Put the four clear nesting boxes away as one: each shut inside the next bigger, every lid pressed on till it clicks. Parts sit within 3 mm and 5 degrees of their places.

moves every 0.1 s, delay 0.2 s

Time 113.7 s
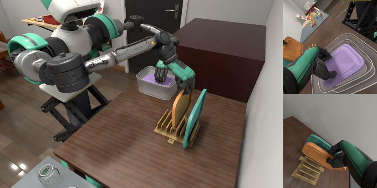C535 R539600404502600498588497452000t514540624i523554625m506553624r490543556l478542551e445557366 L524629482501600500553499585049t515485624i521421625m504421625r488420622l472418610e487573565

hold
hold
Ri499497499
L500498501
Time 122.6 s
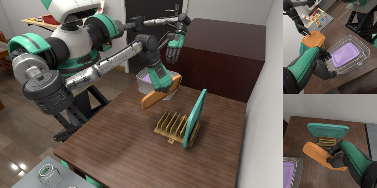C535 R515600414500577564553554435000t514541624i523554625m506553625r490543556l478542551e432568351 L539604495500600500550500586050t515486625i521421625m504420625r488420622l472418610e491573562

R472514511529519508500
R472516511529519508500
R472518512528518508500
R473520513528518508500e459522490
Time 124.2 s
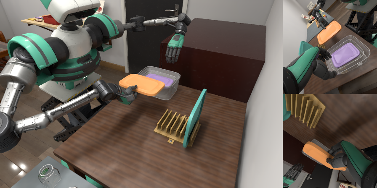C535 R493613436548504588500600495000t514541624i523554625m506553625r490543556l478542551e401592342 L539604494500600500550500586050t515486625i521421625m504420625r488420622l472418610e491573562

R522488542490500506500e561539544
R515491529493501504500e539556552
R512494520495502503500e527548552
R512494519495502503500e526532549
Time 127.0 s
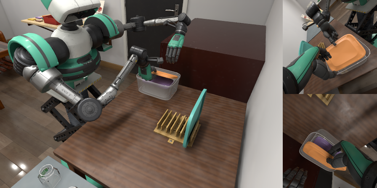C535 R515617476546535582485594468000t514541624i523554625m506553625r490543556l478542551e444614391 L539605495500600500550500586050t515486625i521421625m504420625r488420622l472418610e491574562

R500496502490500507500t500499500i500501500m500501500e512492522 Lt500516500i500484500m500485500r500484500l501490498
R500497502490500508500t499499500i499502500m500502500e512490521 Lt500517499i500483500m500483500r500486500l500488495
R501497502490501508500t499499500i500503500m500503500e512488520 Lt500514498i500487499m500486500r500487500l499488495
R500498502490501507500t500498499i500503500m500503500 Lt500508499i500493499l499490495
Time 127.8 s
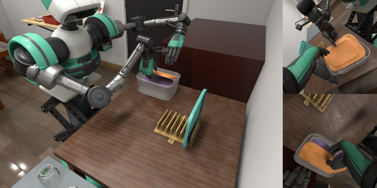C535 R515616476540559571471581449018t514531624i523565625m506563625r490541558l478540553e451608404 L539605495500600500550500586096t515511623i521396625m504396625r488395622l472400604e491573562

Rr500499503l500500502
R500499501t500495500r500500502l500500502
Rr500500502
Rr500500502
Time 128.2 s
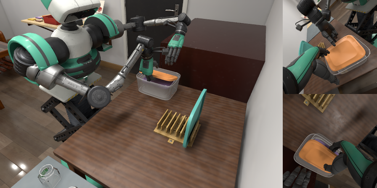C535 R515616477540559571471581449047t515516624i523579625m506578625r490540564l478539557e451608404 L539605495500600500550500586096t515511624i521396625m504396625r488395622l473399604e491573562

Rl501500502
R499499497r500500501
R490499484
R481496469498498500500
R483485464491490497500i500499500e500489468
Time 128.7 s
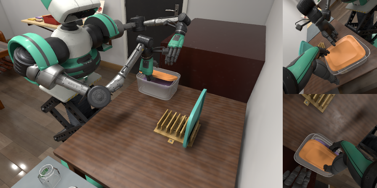C535 R514616476540559571471581449048t515515624i523579625m506578625r490540566l479539559e450609402 L539605495500600500550500586096t515511624i521396625m504396625r488395622l473399604e491573562

R490475465483481495500e513460461 L499499499500501500500
R500472465478477495500e516441460 L496501497500508500500e504500497
R510473463477476495500e512433463 L492503494500515500500
R522475460477476494500e505428468 L487504490500522500500
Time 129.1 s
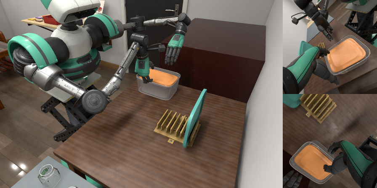C535 R508610460531568566486572432048t515515624i523579625m506578625r490540566l479539559e453596387 L539605494500600500552500586096t515511624i521396625m504396625r488395622l473399604e491574562

R531478457478476494500e499428475 L484505488500527500500
R535478455478476494500e494432483 L483505488500529500500
R535479455478476494500e492449490 L484505488501529501500
R535479455478477493500e493466495 L484505488501529501500
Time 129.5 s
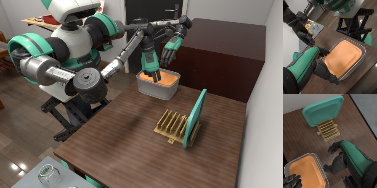C535 R518601442517586548519545413048t515515624i523578625m506578625r490540566l479539559e454566376 L534607490500600500578500563096t515511624i521396625m504396625r488395622l473399604e497577556

R535481456478477493500 L483505487500528500500
R535482456478476493500 L483505487500528500500e512503483
R534483456478476493500 L484505488500529501500e512490485
R532490456478477493500 L484505488500529501500e511480487
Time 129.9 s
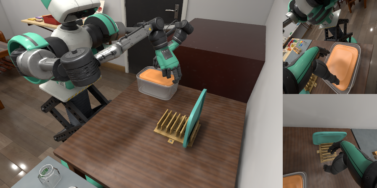C535 R534593422512597523553513416048t515515624i523578625m506578625r490540566l479539559e451555374 L526609485500600500597500525096t515511624i521396625m504396625r488395622l473399604e503580548

R528499457479479493500 L483505488500528500500e511477485
R524510459480480493500 L483505488500528500500e510479484
R519515463483482494500 L484504488500528501500e509481484
R511512478489488496500 L486504490500524501500e508483483
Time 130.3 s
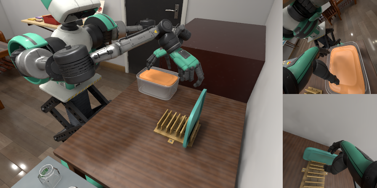C535 R547590402517598497577485438048t515515624i523578625m506578625r490540566l479539559e447554369 L520611479499600500598501482096t515511624i521396625m504396625r488395622l473399604e507571542

L489504492500519500500e506488486
L493502496500511500500e503492492
Re501505499 Le501498497
R500501501
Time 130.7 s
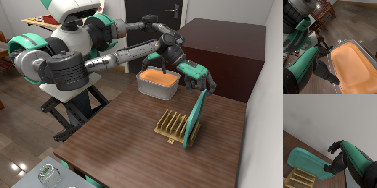C535 R551594393523597487584474453048t515515624i523578625m506578625r490540566l479539559e445556366 L514613475499600501587501451096t515511624i521396625m504396625r488395622l473399604e510566537

hold
hold
L500499500
R501508503t500506500i500495500m500495500 L505507508498500501500
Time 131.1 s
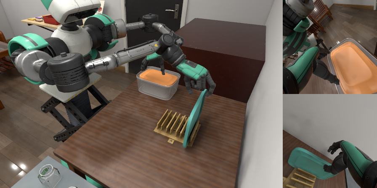C535 R552594394523597487584474453048t515515624i523578625m506578625r490540566l479539559e446557366 L514613475498600501587502450096t515511624i521396625m504396625r488395622l473399604e510566537

R504524506499499501500t500511500i500489500m500490500 L513521521495500504500
R506532506t500504500i500499500m500499500 L514528524495500505500
R504528504t501512498i500495499m500496499r500500498l500500498 L508524514497500503500
R501518501t500501500i500496500m500497500r500501500l500500501 L502516503
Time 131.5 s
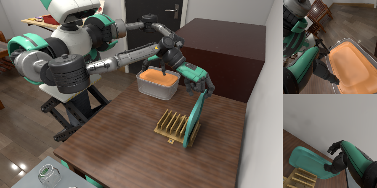C535 R553602396522597486585474454034t515523624i523571625m506571625r490540566l479539559e447561367 L518620482494600496587503450096t515511624i521396625m504396625r488395622l473399604e507569542

R499508499t500502501i500496501m500496501r500500501l500500501 L499510498
Rt500500501i500497501m500497501r500500501 L499505499
Rt501508499i500497499m500497499r500500499l500500499
Rt500501500i500499500m500498500r500500499l501500500 L499500500
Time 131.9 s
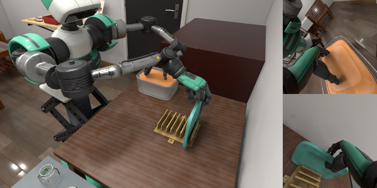C535 R553607396522597486585474454028t515526624i524568626m506569625r490540566l479539560e448563367 L518625482493600495587503450096t515511624i521396625m504396625r488395622l473399604e507571542

Rl501500500 L497500497
Rr500500501l500500501 L495500495
L495500495
L496500497
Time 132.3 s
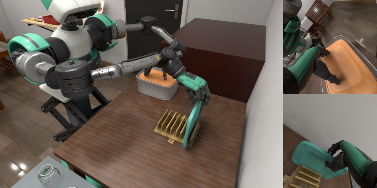C535 R553607396522597486585474454024t515528624i524567626m506567625r490540566l479539559e448563367 L518626482493600495587503450096t515511623i521396625m504396625r488395622l473399604e507571542

hold
L500495500
L500488499
L498478493502500498500
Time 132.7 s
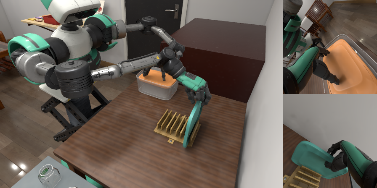C535 R553607396522597486585474454025t515527624i524567626m506567625r490540566l479539560e448563367 L516626481493600495587503450096t515511623i521396625m504396625r488395622l473399604e507571542

L495468484505500495500e507486485
L495470483505500495500e507485484
L497484490e504491490
hold
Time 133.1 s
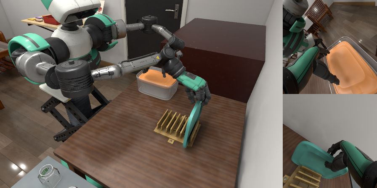C535 R553607396522597486585474454025t515527624i524567626m506567625r490540566l479539560e448563367 L515615476498600499587501450096t515511623i521396625m504396625r488395622l473399604e510566537

L501500501500500500500
hold
hold
hold
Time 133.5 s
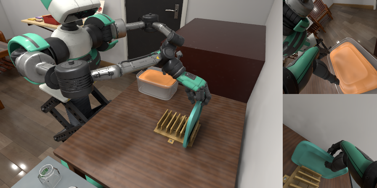C535 R553607396522597486585474454025t515527624i524567626m506567625r490540566l479539560e448563367 L515613475499600501587501450096t515511623i521396625m504396625r488395622l473399604e510565536

R499499499 L499500499
hold
L499500500
hold
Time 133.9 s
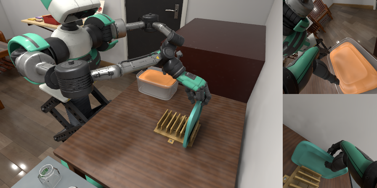C535 R553607396522597486585474454025t515527624i524567626m506567625r490540566l479539560e448563367 L515613475499600501587501450096t515511623i521396625m504396625r488395622l473399604e510565536

hold
L506510511
L513521521
L515526525
L513525522
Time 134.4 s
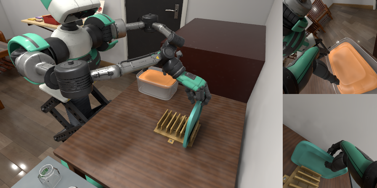C535 R553607395522597487585474454025t515527624i524567626m506567625r490540566l479539560e448563367 L518618479499600501587501450096t515511623i521396625m504396625r488395622l473399604e509567539

L507519513
L502513505
L500509500
L500508500
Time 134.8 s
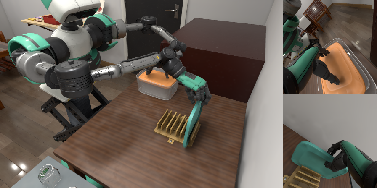C535 R553607396522597486585474454025t515527624i524567626m506567625r490540566l479539560e448563367 L521626485499600501587501450096t515511623i521396625m504396625r488395622l473399604e507570543

L500508500
L500509500
L501509501
L502508503m499501502
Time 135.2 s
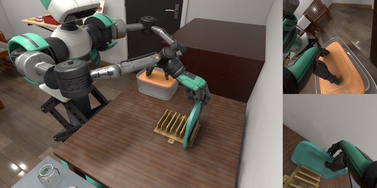C535 R553607396522597486585474454025t515527624i524567626m506567625r490540566l479539560e448563367 L521628485498600501587502450096t515511623i521396625m504395624r488395622l473399604e507571542

L503508504t501499500
L503508505m500502502
L502505504
L501502503m503503502
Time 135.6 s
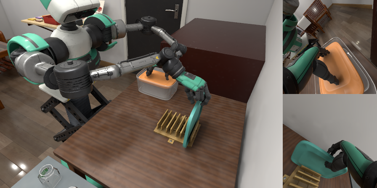C535 R552607395522597487585474454025t515527624i524567626m506567625r490540566l479539560e448563367 L522628486498600501587502450096t512511623i521396625m502394624r488395622l472399604e507571543

L501498502t504499501m503503502
L501493502t504499501m503503502
L499483500e499491501
L497474496t499500500m500499499e500484499
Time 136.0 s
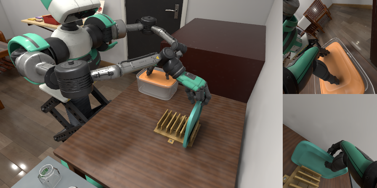C535 R553607396522597486585474454025t515527624i524567626m506567625r490540566l479539560e448563367 L522627487498600501587502450096t516510624i521396625m504397626r488395622l472399604e507571543

L492474488e503485494
L487479480
L485484475
L485487474
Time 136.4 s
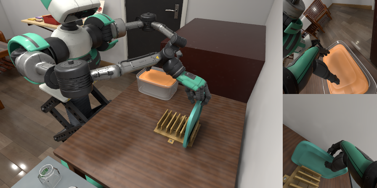C535 R553607396522597486585474454025t515527624i524567626m506567625r490540566l479539560e448564367 L519617482499600501587501450096t515510624i521396625m505396625r488395622l472399604e508565541

L489493483
hold
hold
hold
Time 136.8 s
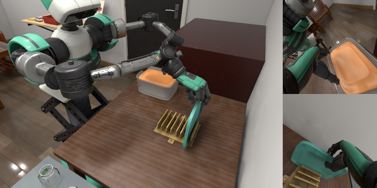C535 R553607395522597486585474454025t515527624i524567626m506567625r490540566l479539560e448563367 L515613475499600501587501450096t515510624i521396625m504396625r488395622l472399604e510564536

hold
hold
Rt500505500i500493500m500495500 L503498502500492500500
L507497504500484500500
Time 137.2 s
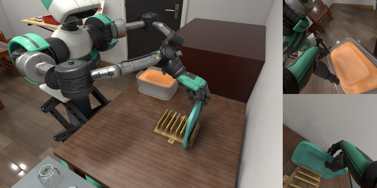C535 R553607396522597486585474454024t515527624i524567626m506566625r490540566l479539560e448563367 L515613475499600501587501451096t515510624i521396625m504396625r488395622l472399604e510564536

Rt500505500i500493499m500495500 L511495506500477500500
Rt500505500i500493499m500495500 L513494507500473500500e492497515
Rt500504500i500494500m500495500 L513494508500471500500
Rt500504500i500495500m500495500 L513494508500472499500
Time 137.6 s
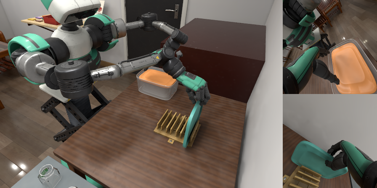C535 R553607396522597486585474454010t515534625i524557625m506559626r490540566l479539560e448563367 L520611478499600501599501485096t515510624i521396625m504396625r488395622l472399604e507564541

Rt500500499i500501500m500495500 L513495508500472499500
Rm500495500 L514494507500471500500
Rt500502499i500497499m500499499 L513494507500471500500
Rt500510498i499493498m500498498r500500498l500500499 L513494507500472500500
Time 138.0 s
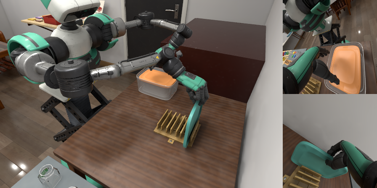C535 R553607396522597486585474454007t515534624i524557626m506554626r490540566l479539560e448563367 L525609481499600500598501522096t515510624i521396625m504396625r488395622l472399604e503565548

Rt501518495i498490497m500495496r500500497l501500497 L513494508500472499500
Rt502522492i497488496m500492496r500500497 L513494508500471499500
Rr500500497l501501497 L513494507500471499500
R500498500i497487495m499494497r500500497l501500497 L512494507499472499500
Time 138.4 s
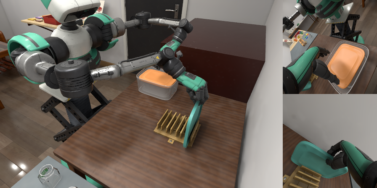C535 R553607396522597487585474454001t515537624i524556626m506552623r490540564l479539558e448563367 L531607484499600501579500561096t515510624i521396625m504396625r488395622l472399604e498566556

R498495501501500502500r500500497l500500498 L511495506499476500500
R496491502502500504500r500500497l500500498 L509496505500481500500
R495487503503499506500 L505498503500489500500
R494485504504499507500i498489496r500501497l500501498
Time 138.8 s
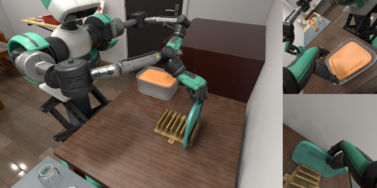C535 R552605396519598488586478453000t515537624i523554625m506551623r490540560l479539555e448562368 L536605486499600500553500585096t515510624i521396625m504396625r488395622l472399604e492567561

R494483504505500508500
R494481503505500509500
R494476503504500507500i498493497r499501498l500501498e502487506
R495472503503500504500e502485506
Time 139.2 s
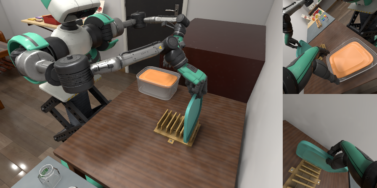C535 R549597398505600496588493452000t515538624i523551624m506551623r490541557l479540552e449559369 L536604487499600500550500587096t515510624i521396625m504396625r488395622l472399604e492567562

R497480502501500502500e500489504
Rr500502499
R500499500
hold
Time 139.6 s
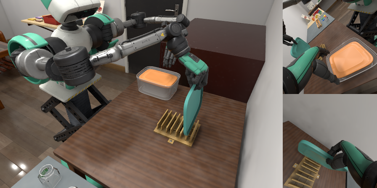C535 R548591398503600497588496452000t515538624i523551624m506551623r490543556l478541551e449555371 L536604487500600500550500587096t515510624i521396625m504396625r488395622l472399604e492567562

R499499500501500501500t503522491i499493497m500493497
R490499501507504502500t503524489i499492496m500492496
R481499503514509504500t503525489i498490496m499491496
R472500504520513506500
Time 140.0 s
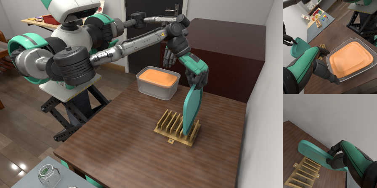C535 R546591399501600501587500450000t515539624i523551624m507551623r490543556l478541551e448555370 L536605487499600500550500587096t515510624i521396625m504396625r488395622l472399604e492567562

R467500505524515507500
R465500505526517507500
R465502505526517508500
R465504506526516508500e478515476
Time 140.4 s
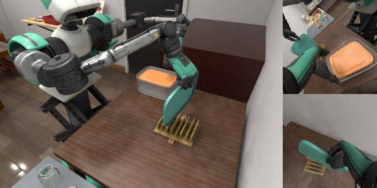C535 R533591402497594534573525436000t515539624i523551625m505551624r490543556l478541551e442559361 L536604487499600500550500587096t515510624i521396625m504396625r488395622l472399604e492567562

R465506506526516508500e475517476
R465509507526517508500e473521477
R466512508526517508500e470525478
R466516508527516508500e467527479
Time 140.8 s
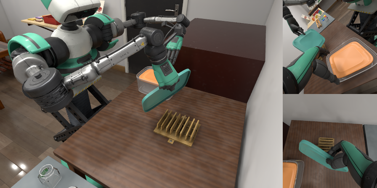C535 R519593406500575566552557436000t515538624i523551625m505551624r490543556l478541551e432567351 L536604487500600500550500587096t515510624i521396625m504396625r488395622l472399604e492567562

R466519509527516508500
R467522510527517508500
R468523511526517508500
R468525511526516508500
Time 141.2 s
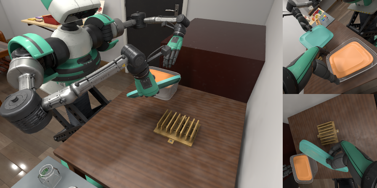C535 R505599411514545588530583453000t515538624i523551625m505551624r490543556l478541551e416578343 L536604487499600500550500587096t515510624i521396625m504396625r488395622l472399604e492568562

R468526512527516508500
R468526512527516507500
R468525512526516507500
R472522511522514506500
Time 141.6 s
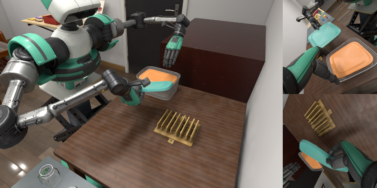C535 R492609416533512594512598483000t515538624i523551625m505551624r490543556l478541551e396587340 L536604487499600500550500587096t515510624i521396625m504396625r488395622l472399604e492568562

R478518510518512505500
R487510506511507503500
hold
hold
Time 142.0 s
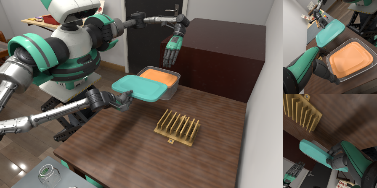C535 R483615420549491587504600508000t515538624i523551625m505551624r490543556l478541551e381589340 L536604487500600500550500587096t515510624i521396625m504396625r488395622l472399604e492568562

hold
R500500500t503526488i498491496
R501500502
R507502513
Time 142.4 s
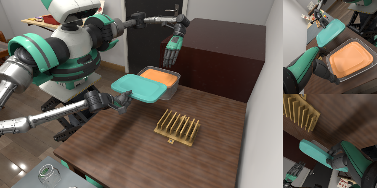C535 R483615420549491587504600508000t515539624i523551625m505551624r490543556l478541551e381589340 L536604487500600500550500587096t515510624i521396625m504396625r488395622l472399604e492568562

R515503526502500499500e527512503
R522505538503500498500e538517505
R526506545503500497500
R527507548503500497500
